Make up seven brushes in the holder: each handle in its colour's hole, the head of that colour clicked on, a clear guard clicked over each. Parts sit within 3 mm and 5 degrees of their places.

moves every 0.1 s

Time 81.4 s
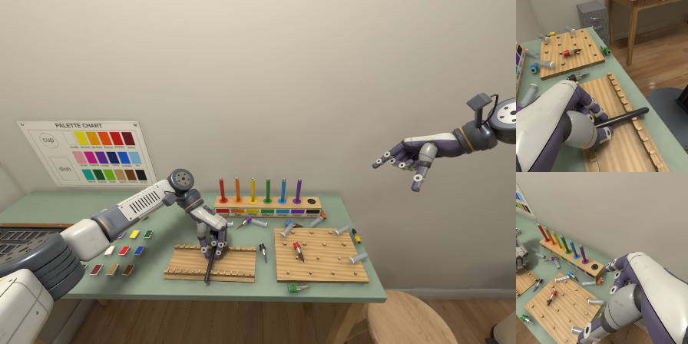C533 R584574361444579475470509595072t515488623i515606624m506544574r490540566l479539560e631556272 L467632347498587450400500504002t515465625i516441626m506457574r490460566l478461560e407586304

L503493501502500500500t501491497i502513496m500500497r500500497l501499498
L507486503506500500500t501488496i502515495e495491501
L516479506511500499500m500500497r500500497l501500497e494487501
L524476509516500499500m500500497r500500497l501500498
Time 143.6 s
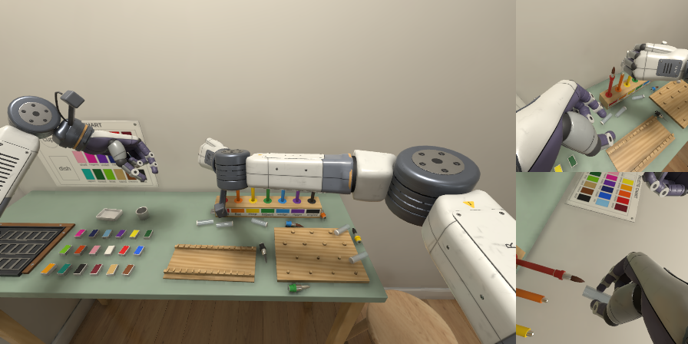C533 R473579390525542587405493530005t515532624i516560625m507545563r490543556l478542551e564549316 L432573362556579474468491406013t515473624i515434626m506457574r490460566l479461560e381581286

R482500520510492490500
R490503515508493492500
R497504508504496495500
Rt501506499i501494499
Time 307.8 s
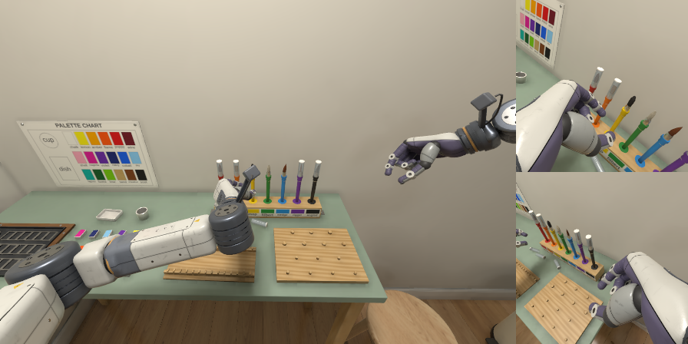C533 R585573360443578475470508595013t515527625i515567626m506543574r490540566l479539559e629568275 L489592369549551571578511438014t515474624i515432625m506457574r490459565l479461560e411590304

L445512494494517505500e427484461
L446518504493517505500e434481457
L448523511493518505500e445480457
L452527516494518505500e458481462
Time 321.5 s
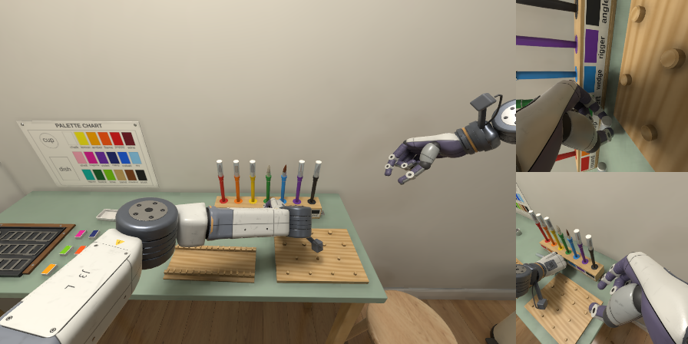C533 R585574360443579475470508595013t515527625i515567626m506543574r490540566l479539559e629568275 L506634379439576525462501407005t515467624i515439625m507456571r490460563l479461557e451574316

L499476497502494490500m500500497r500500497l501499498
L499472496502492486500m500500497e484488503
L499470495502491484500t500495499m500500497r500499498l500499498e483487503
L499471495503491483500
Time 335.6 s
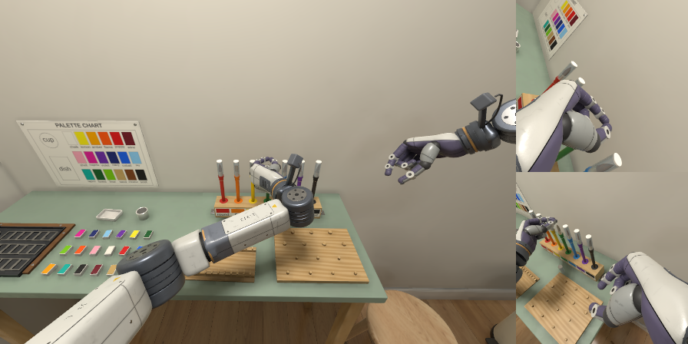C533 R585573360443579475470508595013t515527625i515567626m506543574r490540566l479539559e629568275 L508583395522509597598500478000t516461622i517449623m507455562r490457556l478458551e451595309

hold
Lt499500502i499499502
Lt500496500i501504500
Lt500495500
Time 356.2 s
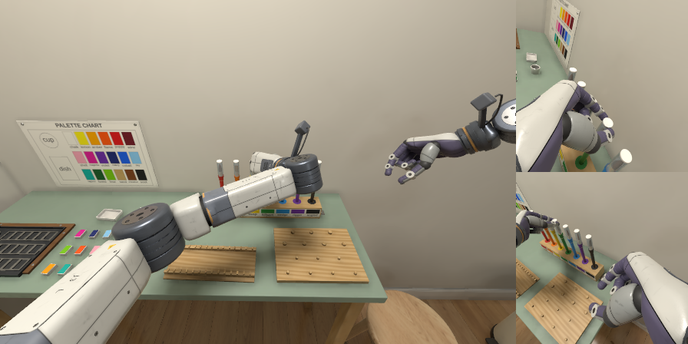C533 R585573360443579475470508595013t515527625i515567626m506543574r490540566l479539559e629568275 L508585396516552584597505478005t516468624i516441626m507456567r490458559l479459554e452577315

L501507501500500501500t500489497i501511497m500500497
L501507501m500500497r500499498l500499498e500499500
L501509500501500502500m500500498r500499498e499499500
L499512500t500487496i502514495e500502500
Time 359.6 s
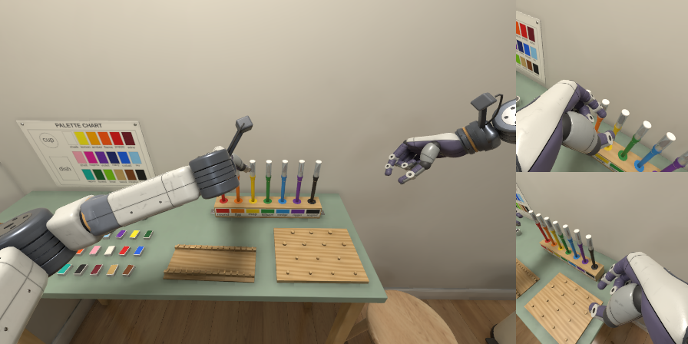C533 R585573360443579475470508595013t515527625i515567626m506543574r490540566l479539559e629568275 L487577376552564557569509428012t515472625i515434625m507456575r490460567l479461560e404574307

L465495489496519503500e450491469
L465496490496519503500e454490467
L464496491496519503500e457489465
L465496492496519503500
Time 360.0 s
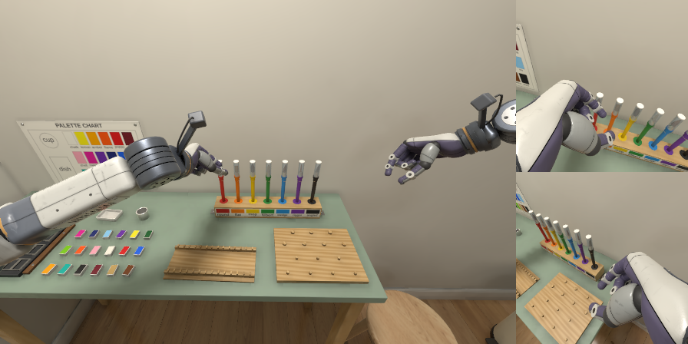C533 R585573360443579475470508595013t515527625i515567626m506543574r490540566l479539559e629568275 L473575371562569537546507412013t515473625i515434625m507456575r490460567l479461560e385570293

L464497493496519503500
L464497494496520503500
L464498495496520503500
L465498495496519503500
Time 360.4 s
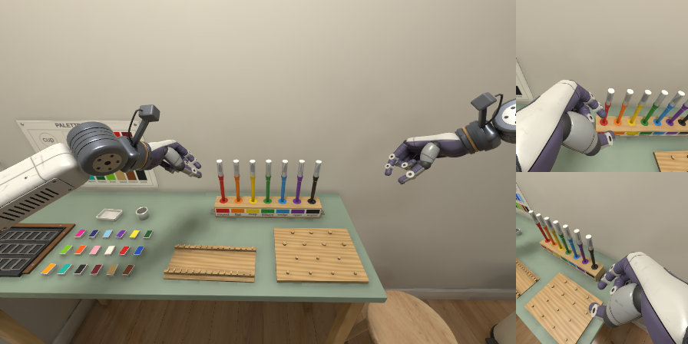C533 R585573360443579475470508595013t515527625i515567626m506543574r490540566l479539559e629568275 L459574367566574516520503402013t515473625i515434625m507456575r490460567l479461560e374566281

L465499495495519503500
L466499495495520503500
L465499495496520503500
L466500495496520504500
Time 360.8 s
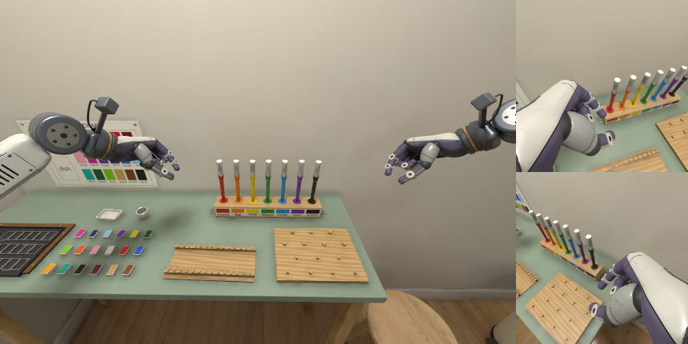C533 R585573360443579475470508595013t515527625i515567626m506543574r490540566l479539559e629568275 L444573364564577493493497400013t515473625i515434625m507456575r490460567l479461560e371565276

L467500496496519504500
L474499497497517503500
L481500498498513502500
L491500499499508501500
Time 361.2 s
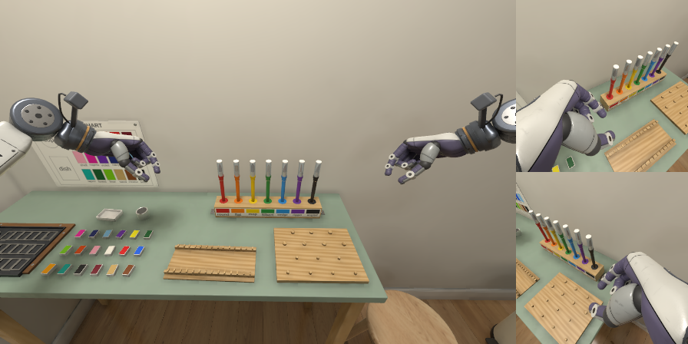C533 R585573360443579475470508595013t515527625i515567626m506543574r490540566l479539559e629568275 L432573362557578475470492405013t515473625i515434625m507456575r490460567l479461560e373565279

hold
hold
hold
hold
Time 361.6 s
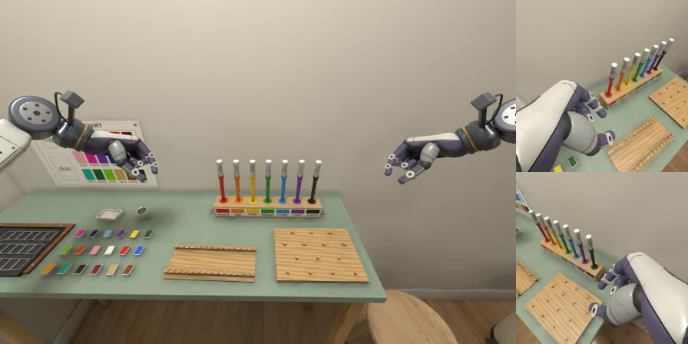C533 R585573360443579475470508595013t515527625i515567626m506543574r490540566l479539559e629568275 L431573362556578474468491406013t515473625i515434625m507456575r490460567l479461560e373565279

hold
hold
hold
hold
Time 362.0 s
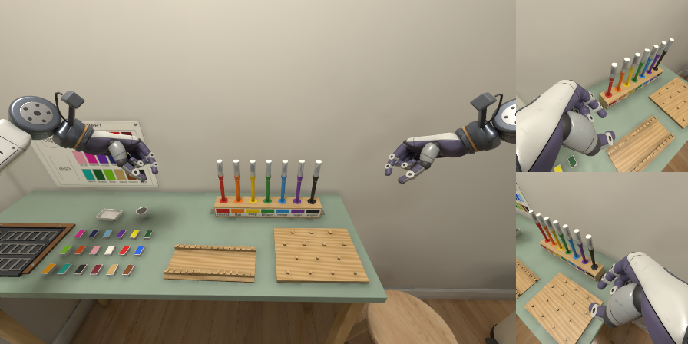C533 R585573360443579475470508595013t515527625i515567626m506543574r490540566l479539559e629568275 L432573362556578474468491406013t515473625i515434625m507456575r490460567l479461560e373565279

hold
hold
hold
hold
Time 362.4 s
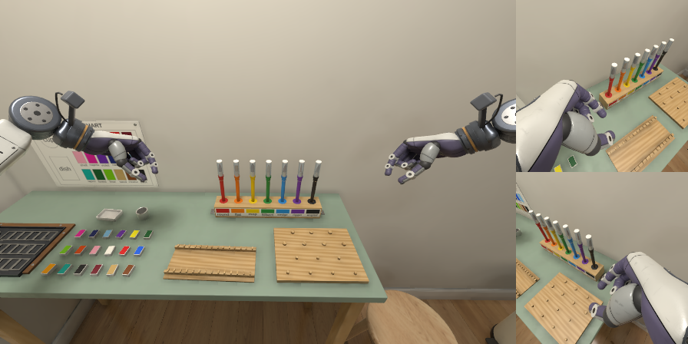C533 R585573360443579475470508595013t515527625i515567626m506543574r490540566l479539559e629568275 L432573362556578474468491406013t515473625i515434625m507456575r490460567l479461560e373565279

hold
hold
hold
hold
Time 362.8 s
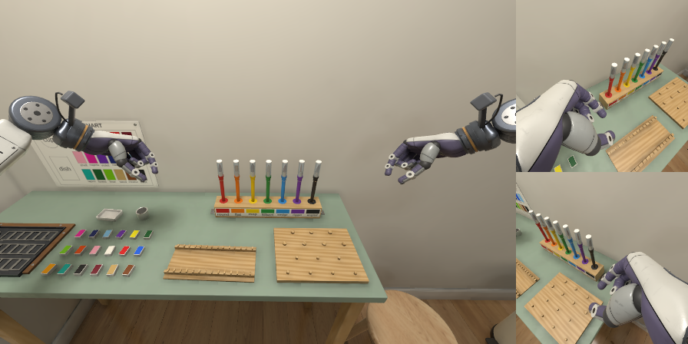C533 R585573360443579475470508595013t515527625i515567626m506543574r490540566l479539559e629568275 L432573362556578474468491406013t515473625i515434625m507456575r490460567l479461560e373565279

hold
hold
hold
hold
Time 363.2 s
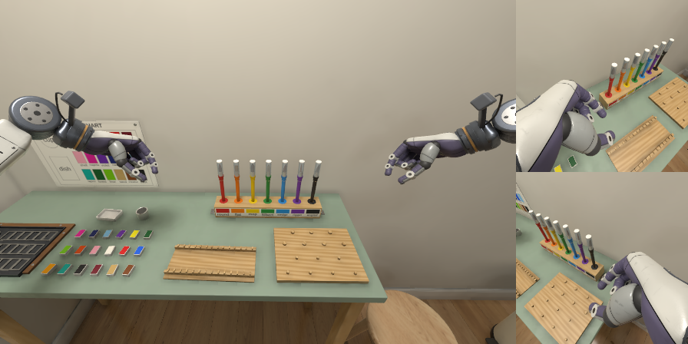C533 R585573360443579475470508595013t515527625i515567626m506543574r490540566l479539559e629568275 L432573362556578474468491406013t515473625i515434625m507456575r490460567l479461560e373565279

done
